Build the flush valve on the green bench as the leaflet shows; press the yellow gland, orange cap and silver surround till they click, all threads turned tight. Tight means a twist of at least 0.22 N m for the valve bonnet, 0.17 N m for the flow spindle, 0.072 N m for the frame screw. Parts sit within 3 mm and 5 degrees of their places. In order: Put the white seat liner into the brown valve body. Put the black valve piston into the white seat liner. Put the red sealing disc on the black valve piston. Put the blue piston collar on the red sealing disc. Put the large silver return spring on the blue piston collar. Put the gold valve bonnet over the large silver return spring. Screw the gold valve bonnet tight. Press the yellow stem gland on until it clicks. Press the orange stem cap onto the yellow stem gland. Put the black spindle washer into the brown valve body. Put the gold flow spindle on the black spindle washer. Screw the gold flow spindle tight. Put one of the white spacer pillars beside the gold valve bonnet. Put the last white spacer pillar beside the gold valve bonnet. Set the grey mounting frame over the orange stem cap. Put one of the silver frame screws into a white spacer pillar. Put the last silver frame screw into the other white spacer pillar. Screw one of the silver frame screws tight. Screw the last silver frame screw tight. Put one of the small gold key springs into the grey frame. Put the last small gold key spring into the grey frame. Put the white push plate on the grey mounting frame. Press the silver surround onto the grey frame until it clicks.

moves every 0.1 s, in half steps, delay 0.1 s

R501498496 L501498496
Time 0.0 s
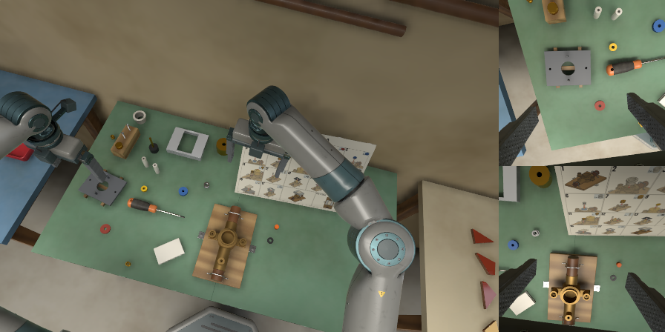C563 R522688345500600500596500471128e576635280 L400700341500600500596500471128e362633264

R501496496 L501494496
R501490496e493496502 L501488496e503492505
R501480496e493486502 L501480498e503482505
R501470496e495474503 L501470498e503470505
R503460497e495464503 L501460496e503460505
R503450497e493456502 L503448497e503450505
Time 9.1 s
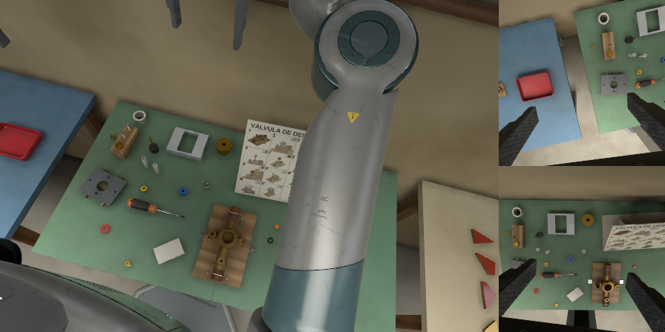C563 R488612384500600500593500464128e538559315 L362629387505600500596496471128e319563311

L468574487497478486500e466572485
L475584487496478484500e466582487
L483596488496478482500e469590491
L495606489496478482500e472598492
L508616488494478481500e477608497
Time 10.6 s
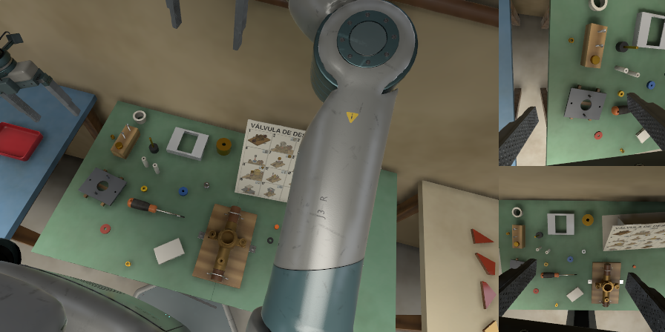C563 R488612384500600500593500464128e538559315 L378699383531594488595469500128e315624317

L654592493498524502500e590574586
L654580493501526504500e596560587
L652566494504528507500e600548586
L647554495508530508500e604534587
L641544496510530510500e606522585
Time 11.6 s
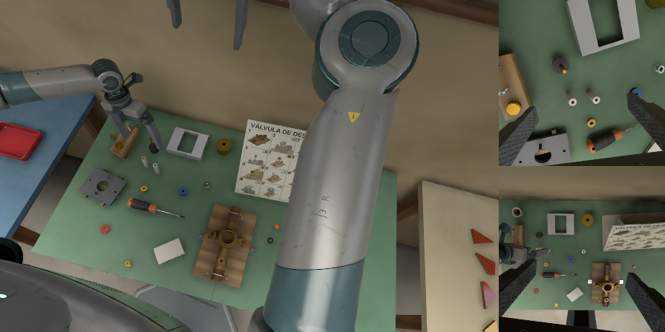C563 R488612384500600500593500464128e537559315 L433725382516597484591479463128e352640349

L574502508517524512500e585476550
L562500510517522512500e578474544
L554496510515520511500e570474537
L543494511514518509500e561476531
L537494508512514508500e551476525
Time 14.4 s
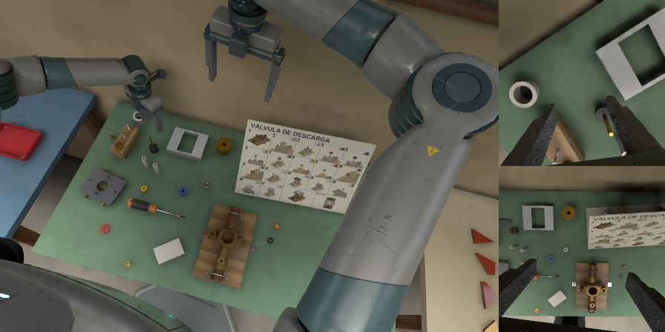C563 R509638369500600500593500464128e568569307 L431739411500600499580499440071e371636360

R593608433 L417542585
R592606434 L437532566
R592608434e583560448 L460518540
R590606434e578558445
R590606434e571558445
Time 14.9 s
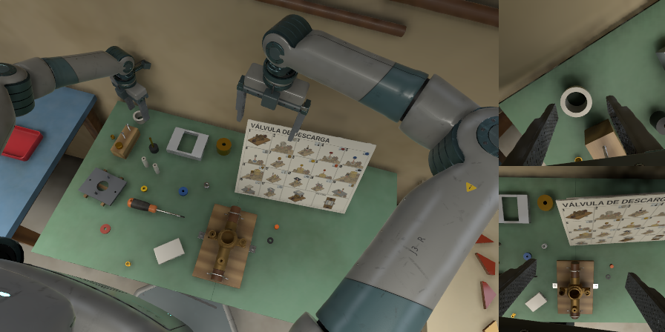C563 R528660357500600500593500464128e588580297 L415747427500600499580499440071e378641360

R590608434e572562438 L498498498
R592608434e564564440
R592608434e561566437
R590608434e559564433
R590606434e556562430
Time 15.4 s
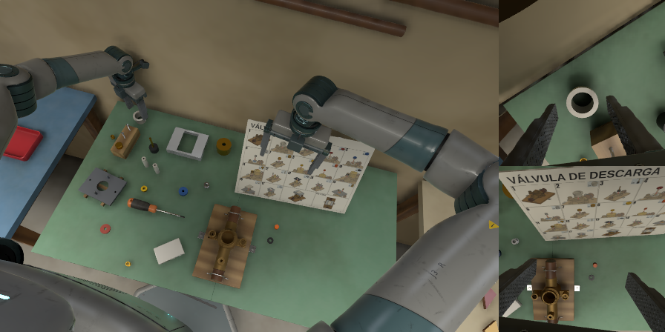C563 R545682345500600500593500464128e602592284 L414748428500600500580500440071e378641360

R590608434e546560434
R590608436e546556430
R590608434
R590606436
R590606436
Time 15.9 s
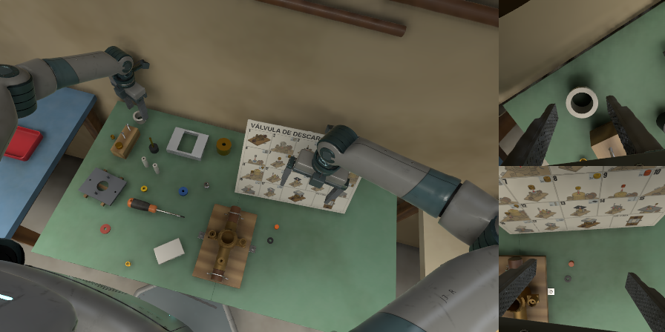C563 R563703332500600500593500464128e612603270 L414748428500600500580500440071e378642360

R588604437
R576588446
R560570458e512528464
R535542474
R517520486
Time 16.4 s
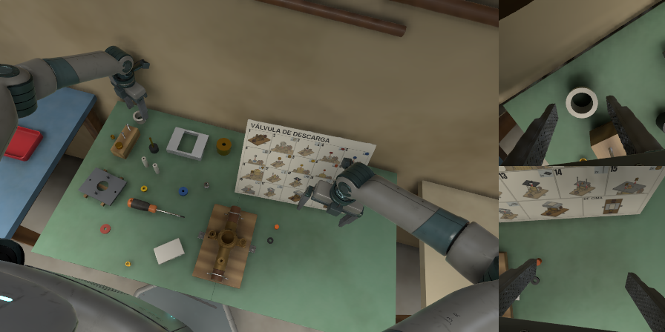C563 R580723321500600500593500464128e617613257 L414747428500600500580500440071e378642360

R505506493
hold
hold
hold
hold
hold
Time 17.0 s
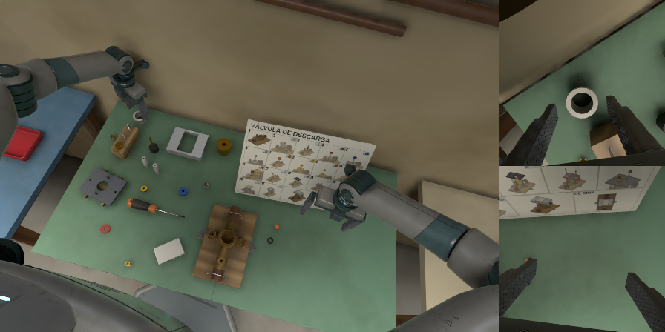C563 R582726319500600500593500464128e618614256 L414748428500600500580500440071e378642360

R498496498
hold
L498498500
R499496496
L500498498
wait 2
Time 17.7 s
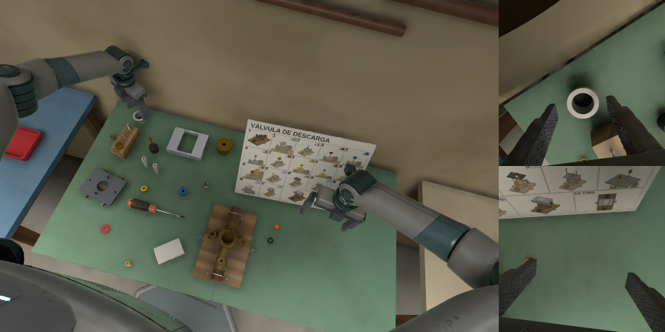C563 R582725319500600500593500464128e618614256 L414748428500600500580500440071e379642360

hold
L499510496
L499524494
L499534494
L501532496
L499522496
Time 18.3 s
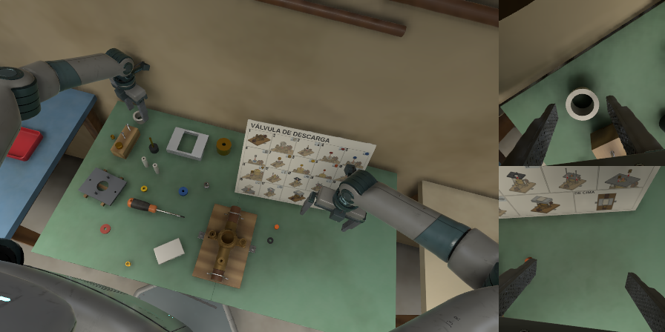C563 R582725319500600500593500464128e618613256 L414751428500600500580500440071e380644360

hold
hold
hold
L500498498500500500460
L500498498500500500460
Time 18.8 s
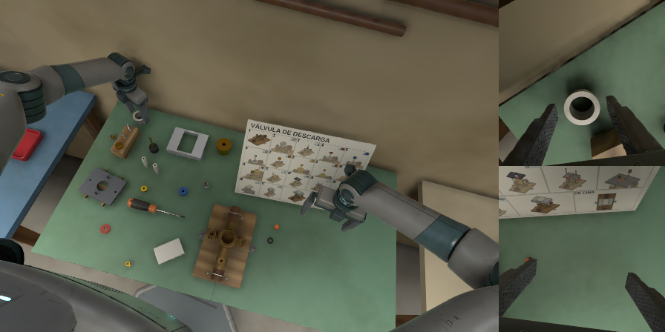C563 R582725319500600500593500464128e618613256 L414754428500600500580500440071e382646359

L500496498500500500460
L499496496500500500490
L499496496500500500490
L499498496500500500490
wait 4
L501472496
L506444492
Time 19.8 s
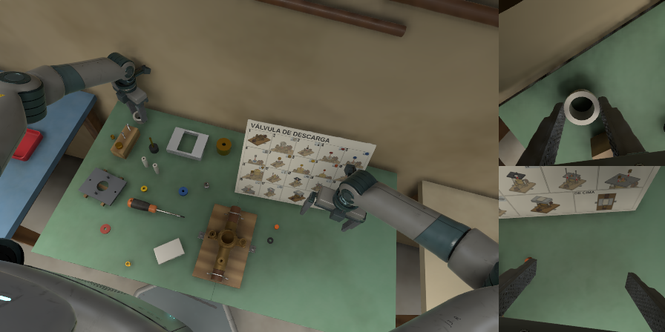C563 R582725319500600500593500464128e618613256 L414754428500600500580500440049e382646359

L523414474502502500500
L543404453e448438508
L569420427500506500500
L588446408498506500500
L600470397498508500500
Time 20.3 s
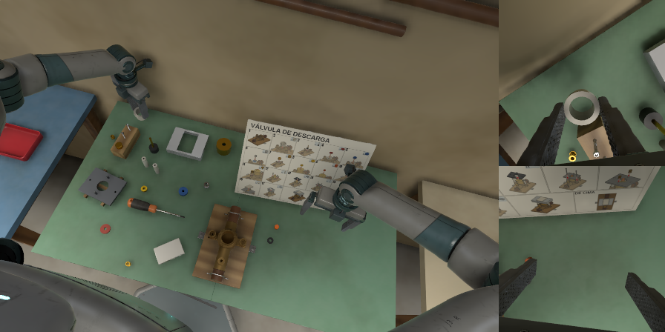C563 R582725319500600500593500464128e618613256 L420740422500600502579501439049e372636360

L604484392498508500500
L606490391498508498500e525502509
L606492389498508498500e533504511
L604492390498508498500e540504511
L606492390500508500500
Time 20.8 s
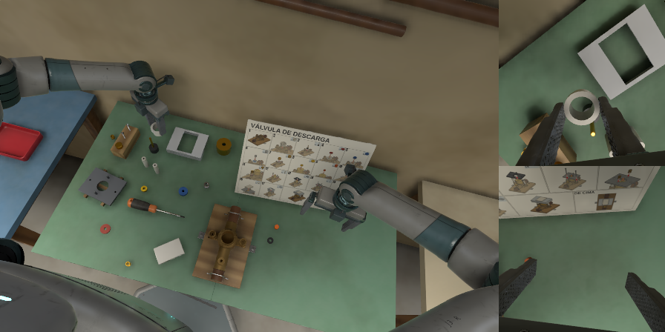C563 R582726319500600500593500464128e618614256 L440736402499600501576501435049e373635361

L606492390500508500500
L606492390500508500500
L604492390498508500500
L604492388498508498500e576520509
L599492385498508498500e579520506
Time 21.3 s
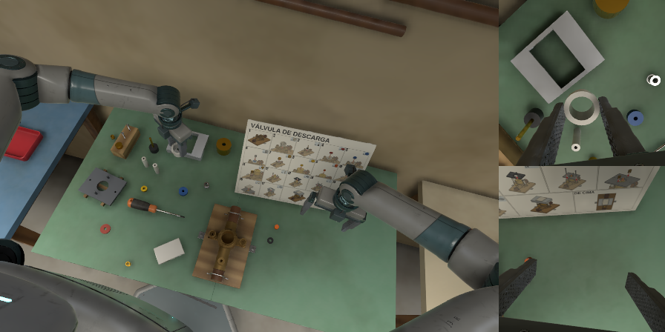C563 R582725319500600500593500464128e618614256 L461735380499600501572501431049e384638363

R498498498 L594492382500508498500e581520504
L589492377500508500500e584522501
L584492374500508500500
L579490371500508500500
L574490368498508498500
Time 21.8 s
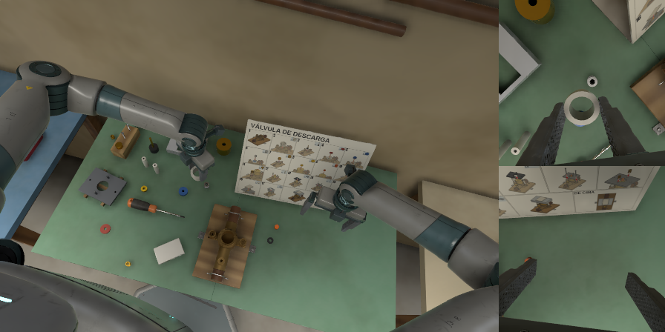C563 R582726319500600500593500464128e618614256 L480734357499600501568501427049e399642364

L570490365498508498500
L568490365498508498500e596528482
L565490364500508500500
L565490364500508500500
L564490366500508500500
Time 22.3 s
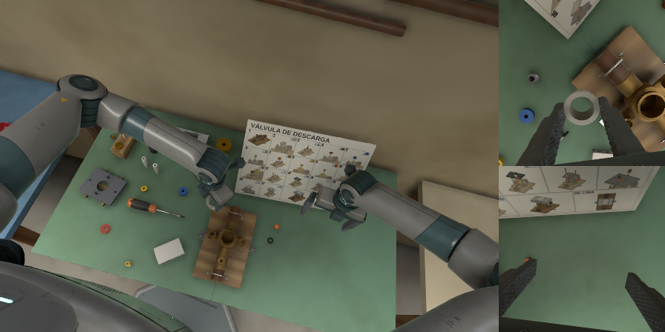C563 R582726319500600500593500464128e618614256 L495732331500600500564500423049e418647361

L560492377500508500500
L546504403
L531516431
L514516464
hold
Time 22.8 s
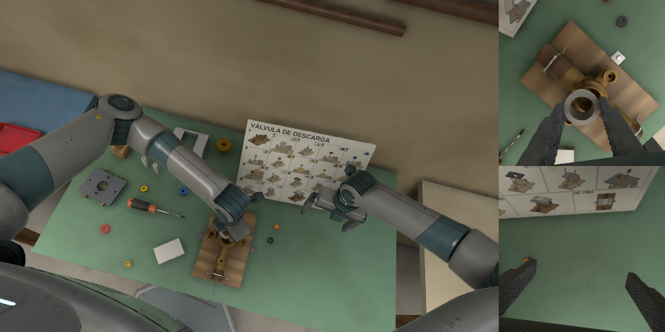C563 R582726319500600500593500464128e618614256 L506732308499600501560501420049e436654354

hold
hold
hold
hold
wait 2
L496500499
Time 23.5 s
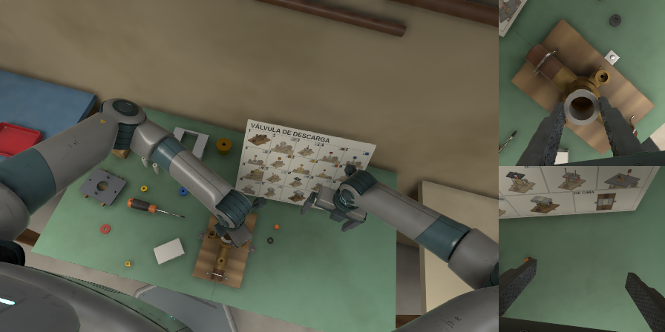C563 R582726319500600500593500464128e618614256 L507734306500600500560500420049e437655352

hold
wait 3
L496502499
L496504499500502498500
L496506499500514498500
L496504499500528498500e506484507
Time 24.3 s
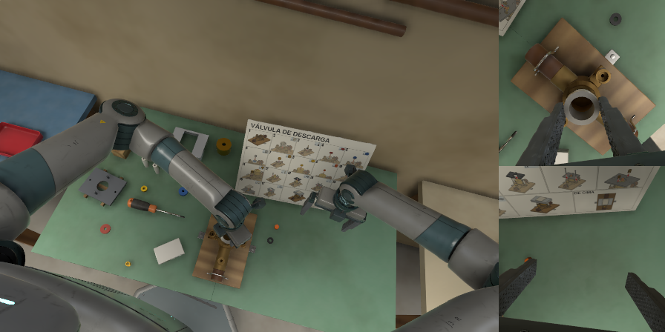C563 R582726319500600500593500464128e618614256 L507735306500600500560500420049e436656352

L498502498500538500500
L498500498500542500500
L498500498500542500500
L500500498500544500500
L498500500500544500500
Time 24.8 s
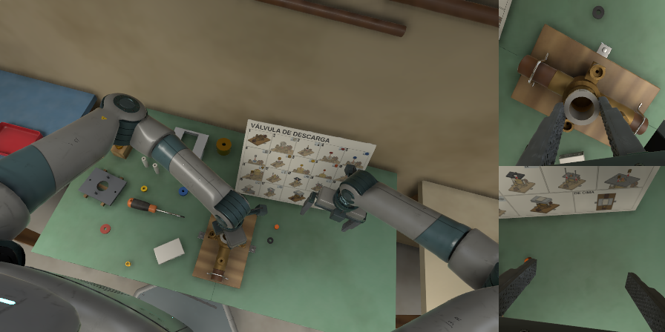C563 R582726319500600500593500464128e618614256 L506735306500600500537500407049e438652354

L498502500500544500500
L496502501500544500500
L496500499500544500500
L495502497500544500500
L497504497500544500500
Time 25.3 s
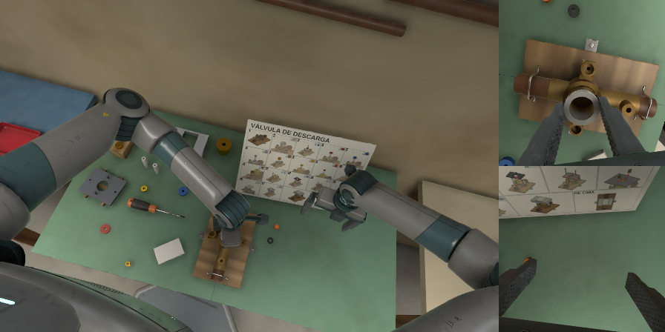C563 R582726319500600500593500464128e618614256 L506736307500600500507500400049e439649355

L500504498500544500500e513480505
L498506498500544500500
L498504498500544500500
L498504498500542498500
L498504500500542498500
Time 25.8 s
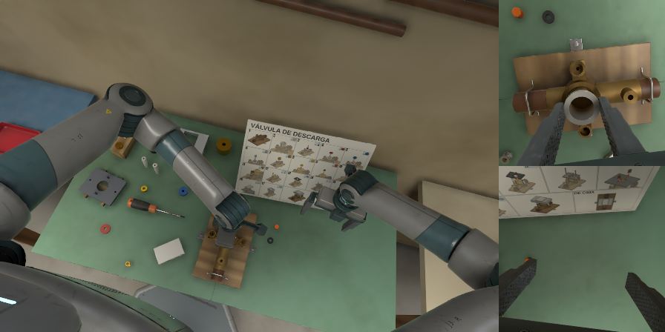C563 R582726319500600500593500464128e618614256 L506737306500600500477500403049e442646356

L498506498500542498500
L498510498500530500500
L498510498
L498512498
L498512498502502500500
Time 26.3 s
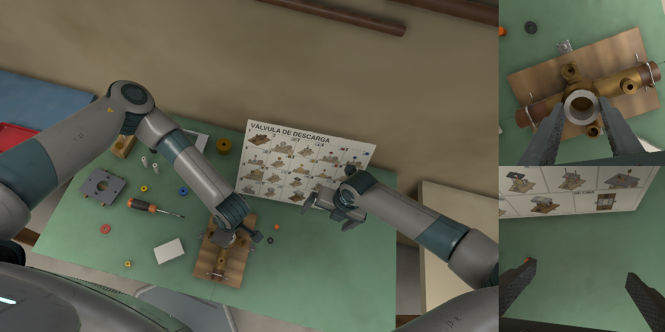C563 R582726319500600500593500464128e618614256 L506739306500600500457500410049e443644356

hold
L498504498
hold
hold
hold
L498498498500500500510
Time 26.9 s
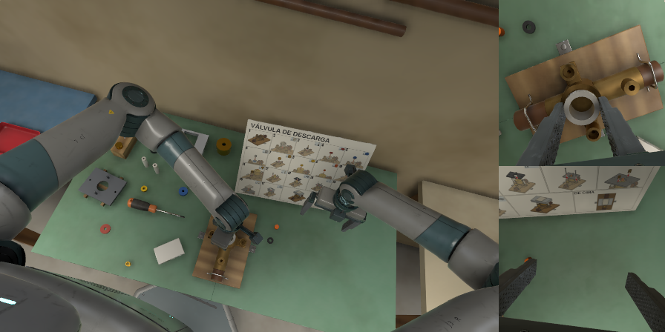C563 R582726319500600500593500464128e618614256 L506741306500600500456501410049e443645355

hold
hold
hold
L496484501
L495460503e499470513
L478444521500500500469e477454526
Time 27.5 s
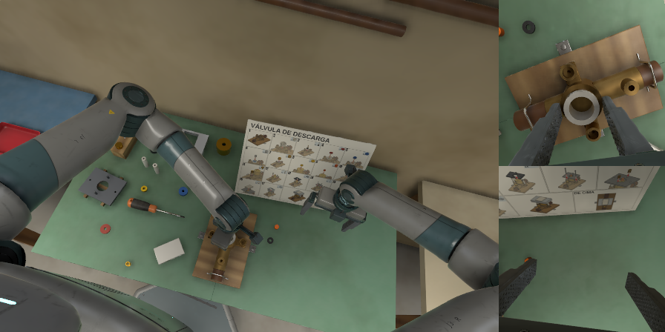C563 R582726319500600500593500464128e618614256 L506740306500600500456500410059e443645355

L454444550e445446539
L428458580e408448548
L410476599e386454547
L402490609e374458541
L398498612
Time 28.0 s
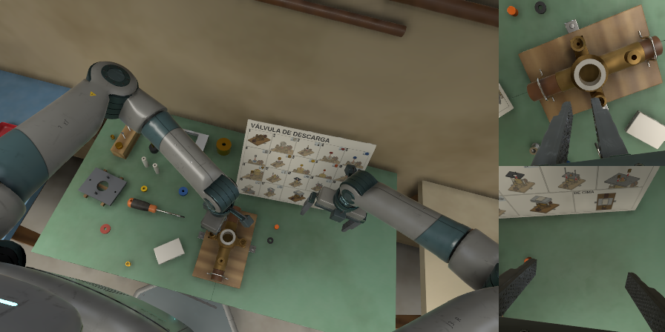C563 R582726319500600500593500464128e618614256 L498731317500600500456501410028e432635362

L398500612
L399500613
L399500613500500500500
L399500614
L397500614e389462501
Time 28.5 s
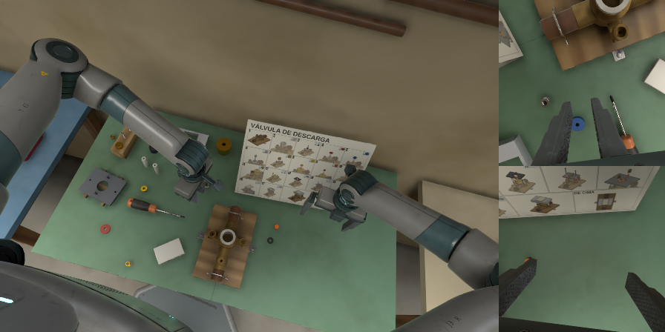C563 R582726319500600500593500464128e618614256 L478731340500600500456500410028e406628368

L397500616
L399500615
L399502614
L399500614
L399502614
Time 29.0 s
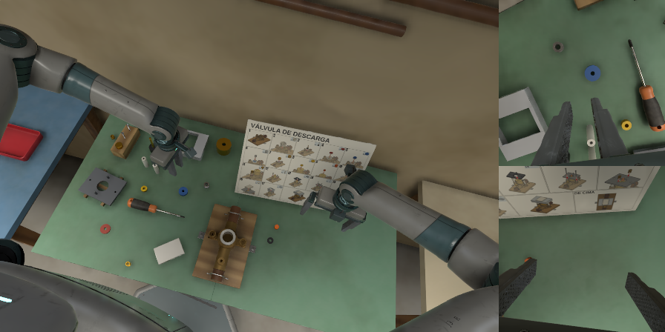C563 R582726319500600500593500464128e618614256 L459732363500600500456500410028e385622367

L399500614e435482484
L399500614e443484484
L409500603e460488489
L425500585
L447500557
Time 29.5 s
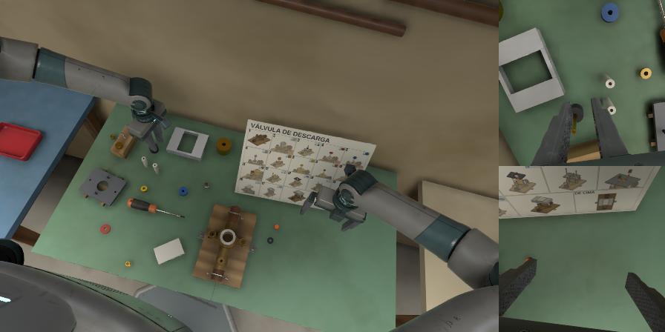C563 R582725319500600500593500464128e618614256 L439732386500600500456500410028e371618364

L468498532
hold
hold
hold
hold
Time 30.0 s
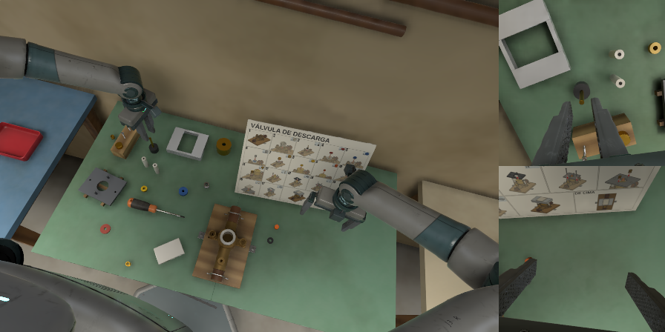C563 R582725319500600500593500464128e618613256 L433733394500600500456500410028e368618363

hold
hold
L502498498
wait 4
L500516498
L500536498
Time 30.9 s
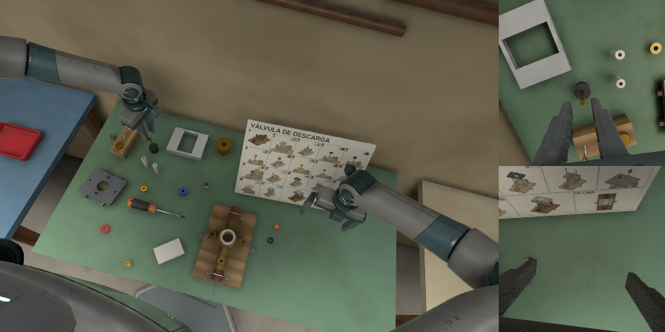C563 R582725319500600500593500464128e618613256 L433733394500600500456500410028e368618363

L497552497
L498556498
L497550497
L500538498
L499524496
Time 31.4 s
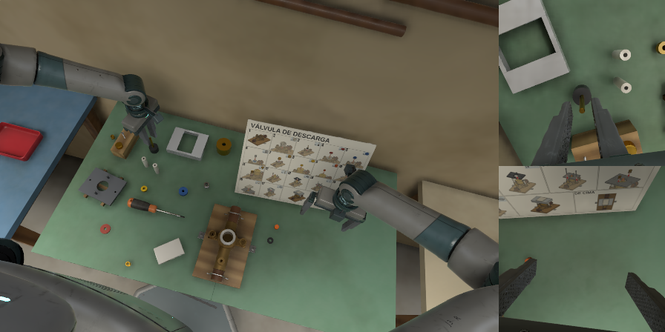C563 R582726319500600500593500464128e618613256 L433742394500600500456500410028e370624363

hold
hold
hold
L500498498500500500472
hold
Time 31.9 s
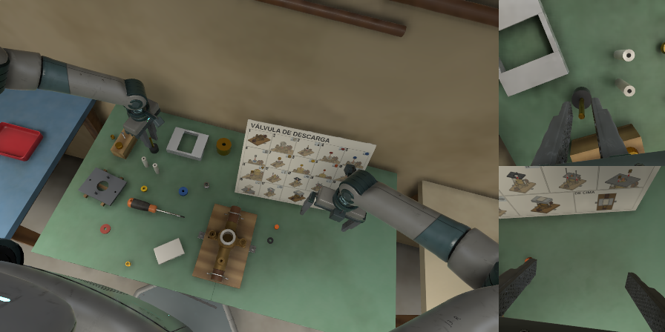C563 R582725319500600500593500464128e618613256 L433745393500600500456500410028e371626363

hold
hold
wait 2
L508480488
L519462475
L543454447e512474509
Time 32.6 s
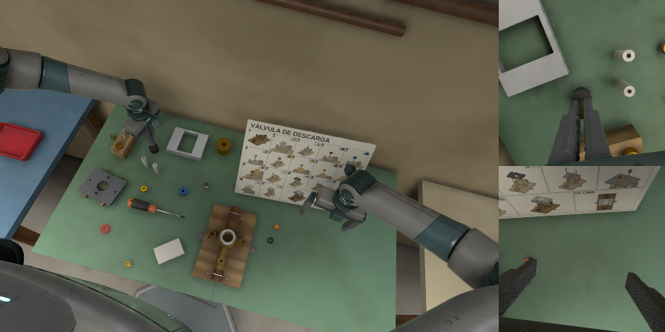C563 R582725319500600500593500464128e618613256 L433744393500600500456500410007e371626363

L566456419e528476514
L583462399
L592464391
L593466388
L593466386
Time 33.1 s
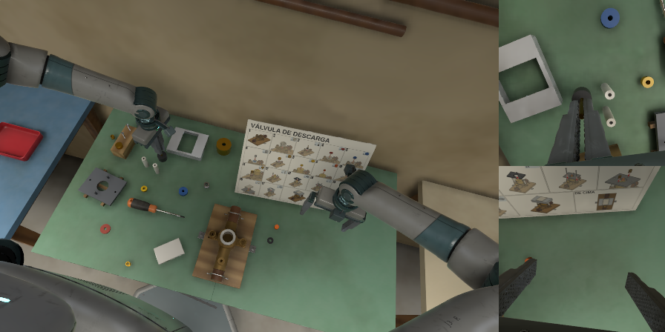C563 R582725319500600500593500464128e618614256 L445736379500600500456501410007e376621365

L593466386e578502517
L593466386e588502517
L593466386
L593466386
L593466386
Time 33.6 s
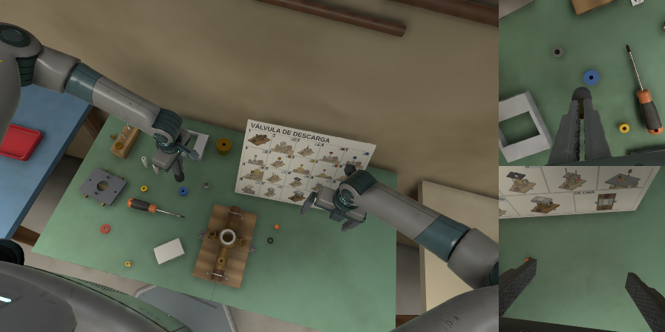C563 R582726319500600500593500464128e618614256 L464730356500600500456500410007e390622368

L593466386
L593466386e619506499
L593466386e624506494
L593466386
L593466388
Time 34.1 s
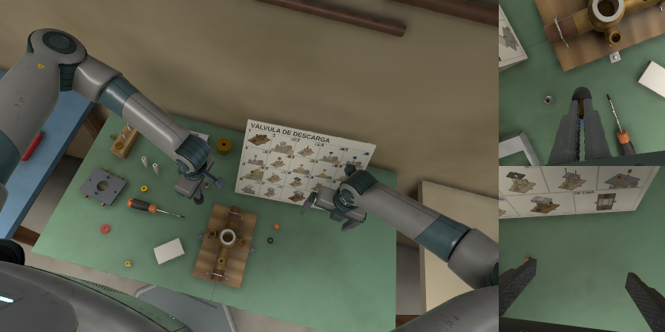C563 R582725319500600500593500464128e618614256 L483724334500600500456500410007e413624368

L591466389
L590468391
L577484404
L560502423
L537522448
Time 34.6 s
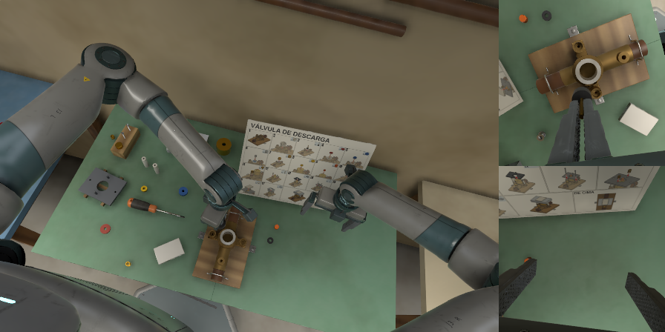C563 R582726319500600500593500464128e618614256 L502718313500600500456500410007e438626363

L520534471
L507528486
hold
hold
L498500498
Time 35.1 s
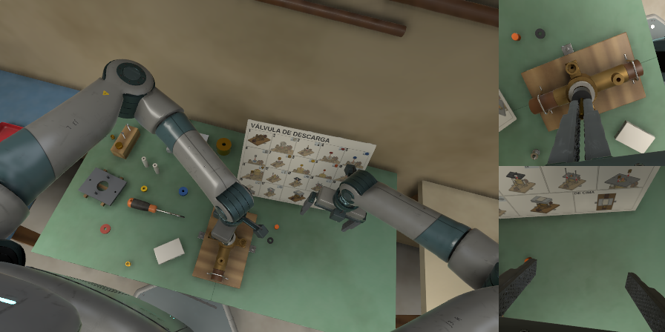C563 R582726319500600500593500464128e618614256 L507723306500600500456500410007e445631359

hold
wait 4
L496498501
hold
hold
L496498499
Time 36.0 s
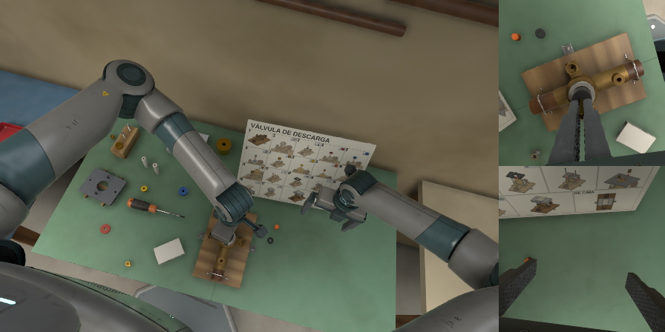C563 R582726319500600500593500464128e618614256 L507723306500600500456500410007e445632359

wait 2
L498500498
L498502498
L498504498500508500500
L496504499500520500500e508492498
L496504499500532500500
L498502498500540500500
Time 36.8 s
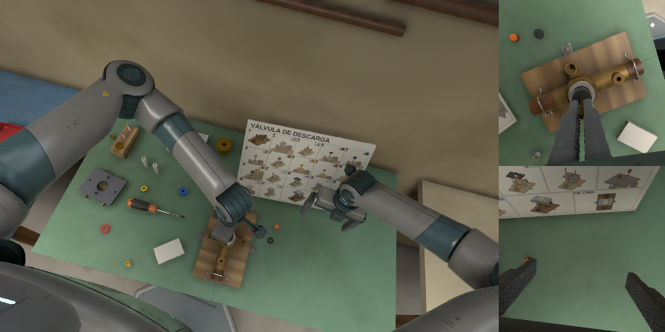C563 R582726319500600500593500464128e618614256 L507724306500600500453500412007e445632359

L497502497500544500500
L500500498500544500500
L498500498500544500500
L498500500500544500500
L496500501500544500500
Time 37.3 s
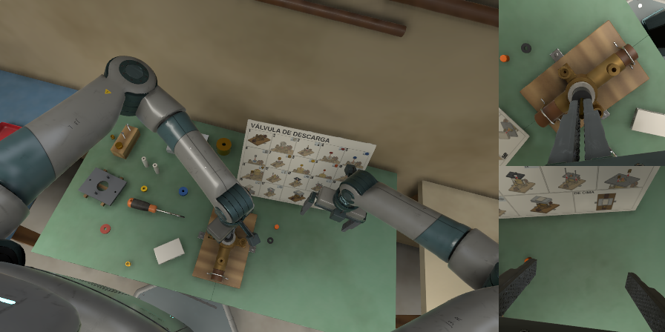C563 R582726319500600500593500464128e618614256 L507724306500600500430500429007e447629359

L496502499500544500500
L496504499500536498500
L496508499
L498510498e504496499
L498512498500504500500e507502496
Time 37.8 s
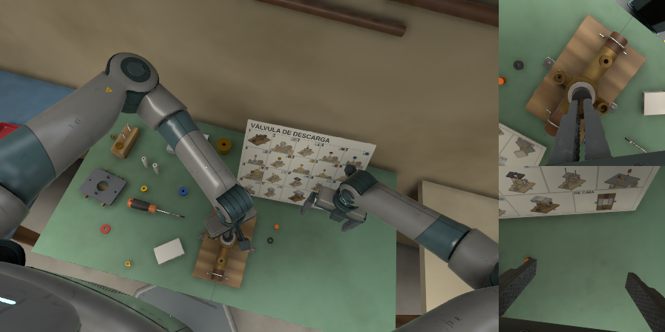C563 R582726319500600500593500464128e618614256 L506725306500600500413500450007e448627359

L500512498
L498512498
L498514498
L496514499
L496514499
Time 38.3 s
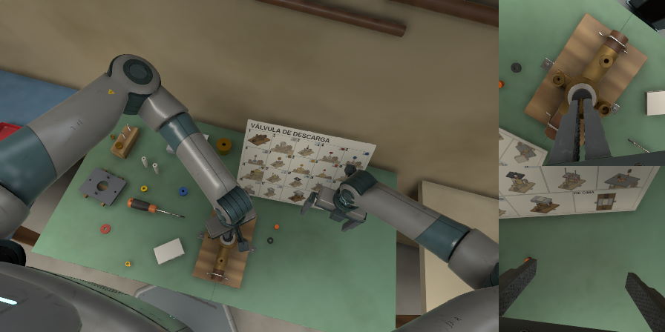C563 R582726319500600500593500464128e618614256 L507728306500600500413500452007e449628359

L498514498
L498514498
L498512498
L498512498
L498512498
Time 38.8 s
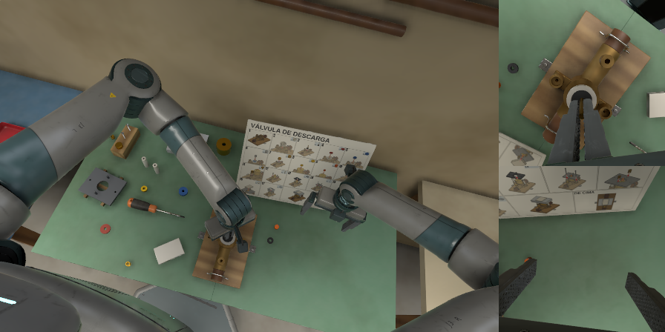C563 R582726319500600500593500464128e618614256 L506731306500600500413500451007e448630358

L498510498
L498506498
hold
hold
hold
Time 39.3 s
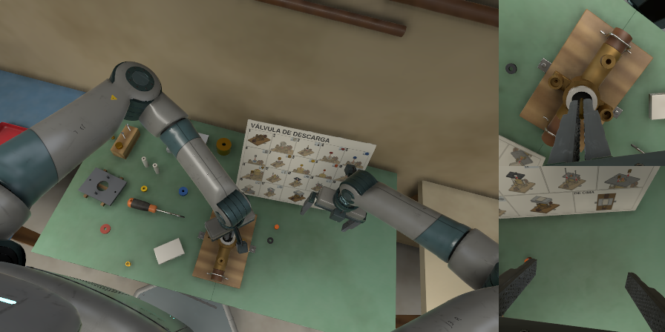C563 R582726319500600500593500464128e618614256 L506733306500600500413500452007e448631358

L498500498502500500510
hold
hold
hold
L498494498
L498472498
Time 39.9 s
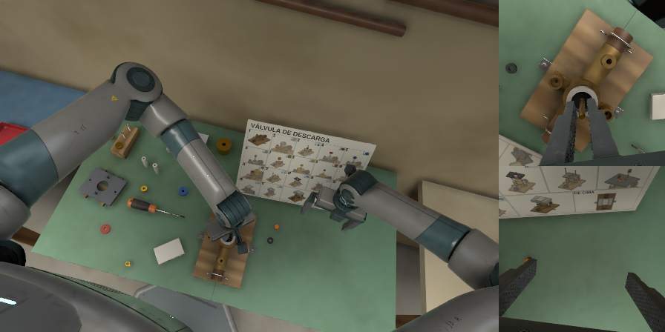C563 R582726319500600500593500464128e618614256 L507734306500600500413500451017e449631358

L493446497
L473426500
L448422504
L411456506
L383496508
